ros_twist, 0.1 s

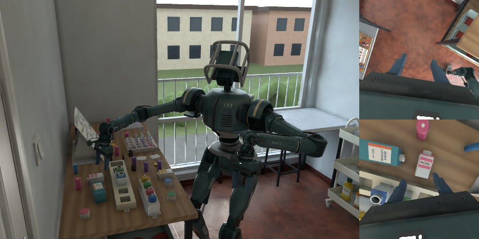R 572 -434 106, 17 -9 -98, -4 -100 8, 68. L 445 325 203, 26 5 -97, -31 -94 -13, 62. Base. Camera 1426 791 853, -74 -59 -32, -63 78 1

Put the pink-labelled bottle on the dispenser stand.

right_twist: {linear: {x: 0.005, y: -0.048, z: -0.055}, angular: {x: 0.24, y: -0.03, z: -1.04}}
right_gripper: {position: 0.068}
left_twist: {linear: {x: 0.000, y: 0.000, z: 0.000}, angular: {x: 0.00, y: 0.00, z: 0.00}}
left_gripper: {position: 0.062}
cmd_vel: {linear: {x: 0.000, y: 0.000}, angular: {z: 0.00}}
